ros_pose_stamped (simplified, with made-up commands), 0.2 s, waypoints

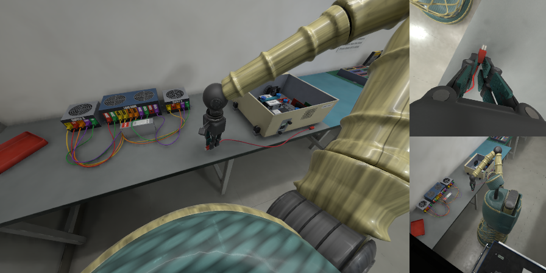R 467 -252 58, 0 0 -100, 99 15 0, 12. Base. Head -27 46. Camera 122 -38 526, 62 -31 -72, -45 -89 0
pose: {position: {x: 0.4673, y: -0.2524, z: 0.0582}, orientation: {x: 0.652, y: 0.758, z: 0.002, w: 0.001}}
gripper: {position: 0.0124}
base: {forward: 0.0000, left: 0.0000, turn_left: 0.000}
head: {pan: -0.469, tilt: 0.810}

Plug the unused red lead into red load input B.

pose: {position: {x: 0.4752, y: -0.2109, z: 0.0840}, orientation: {x: 0.666, y: 0.746, z: 0.001, w: -0.003}}
gripper: {position: 0.0000}
base: {forward: 0.0001, left: 0.0000, turn_left: 0.000}
head: {pan: -0.466, tilt: 0.810}
